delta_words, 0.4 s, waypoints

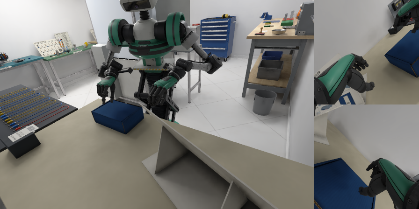R -307 396 751, -14 90 -40, -22 -43 -88, 38, tips 15 12 125, 15 86 126, 6 44 74, -10 40 67, -22 39 59. L -45 380 657, -33 91 -26, 70 42 58, 52, tips 15 -13 124, 21 -80 125, 4 -80 126, -12 -81 121, -27 -83 109. Base. Camera 1333, -6 51 86, 99 11 0

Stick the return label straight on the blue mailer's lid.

R left 98 down 4 near 6 tipnear 9 cw 5 tipleft 4 close 12t500508500i500488499m500500499l500500501 L right 0 open 1t500500500i500500500m500500500r500500500l500501500 B500500500
